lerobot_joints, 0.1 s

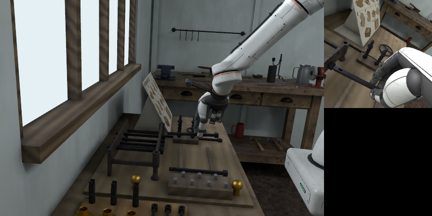R joints 10 4 135 -72 46 113, 487 -189 108, 13 2 -99, 10 -99 0, 4, tips 21 54 176, 34 79 178, 9 80 178, -14 61 79, -31 60 72. Torso joints 511. Base. Camera 476 891 481, 15 -96 -26, -98 -16 5
{"j1.pos": 9.8, "j2.pos": 4.5, "j3.pos": 135.0, "j4.pos": -72.2, "j5.pos": 45.6, "j6.pos": 113.0, "grip.pos": 3, "thumb_x.pos": 21.5, "thumb_y.pos": 53.9, "thumb_z.pos": 176.4, "index_x.pos": 34.1, "index_y.pos": 79.4, "index_z.pos": 178.2, "middle_x.pos": 9.2, "middle_y.pos": 79.9, "middle_z.pos": 177.9, "ring_x.pos": -14.0, "ring_y.pos": 61.2, "ring_z.pos": 79.4, "little_x.pos": -31.1, "little_y.pos": 59.6, "little_z.pos": 72.2, "t1.pos": 511.0, "forward.pos": 0.0, "left.pos": 0.0, "turn_left.pos": 0.0}

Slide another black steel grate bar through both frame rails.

{"j1.pos": 14.0, "j2.pos": 7.5, "j3.pos": 132.6, "j4.pos": -75.2, "j5.pos": 42.9, "j6.pos": 114.4, "grip.pos": 0, "thumb_x.pos": 23.5, "thumb_y.pos": 73.2, "thumb_z.pos": 169.4, "index_x.pos": 31.8, "index_y.pos": 69.2, "index_z.pos": 174.6, "middle_x.pos": 8.3, "middle_y.pos": 69.8, "middle_z.pos": 173.1, "ring_x.pos": -14.2, "ring_y.pos": 61.7, "ring_z.pos": 79.0, "little_x.pos": -30.6, "little_y.pos": 59.5, "little_z.pos": 72.2, "t1.pos": 511.0, "forward.pos": -0.1, "left.pos": 0.0, "turn_left.pos": 0.0}
